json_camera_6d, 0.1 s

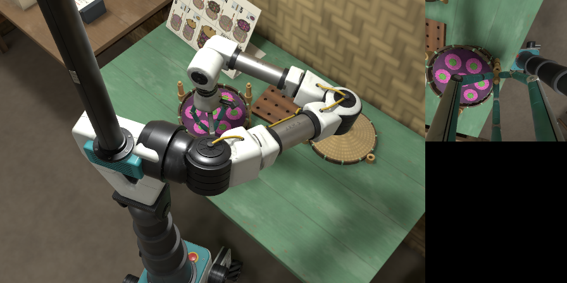R -5 -35 1502, 5 53 84, -79 54 -29, 12, tips 0 -12 198, 11 6 199, -12 7 199. Base. Camera 1494, -5 -54 -84
{"arm": {"position": [-0.005, -0.035, 1.502], "rotation": [0.610, 0.653, -0.450, -0.791, 0.538, -0.292], "gripper": 0.012, "thumb": [0.000, -0.012, 0.198], "index": [0.011, 0.006, 0.199], "middle": [-0.012, 0.007, 0.199]}, "base": [0.000, 0.000, 0.000]}

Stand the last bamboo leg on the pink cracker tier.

{"arm": {"position": [-0.008, -0.029, 1.505], "rotation": [0.609, 0.653, -0.450, -0.792, 0.534, -0.297], "gripper": 0.001, "thumb": [0.000, 0.000, 0.195], "index": [-0.007, -0.004, 0.191], "middle": [0.006, -0.002, 0.191]}, "base": [0.000, 0.000, 0.000]}
